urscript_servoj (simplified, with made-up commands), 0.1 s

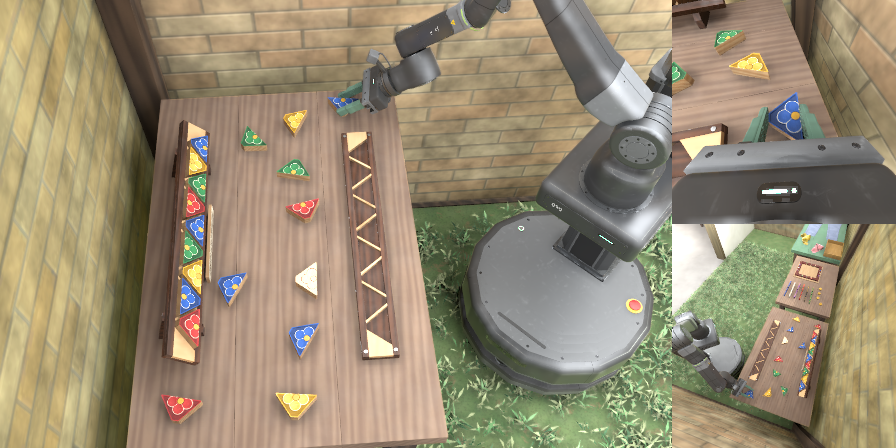R joints 79 58 79 108 24 53, 289 -631 25, 52 -63 -58, -78 -63 0, 43. Torso joints 420. Base. Camera 1147 149 1264, -39 -37 -84, -68 73 0
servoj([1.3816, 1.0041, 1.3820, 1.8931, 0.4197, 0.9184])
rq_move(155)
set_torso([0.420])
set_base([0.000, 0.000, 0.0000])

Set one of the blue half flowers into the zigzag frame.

servoj([1.3754, 0.9772, 1.3866, 1.8470, 0.4119, 0.9703])
rq_move(179)
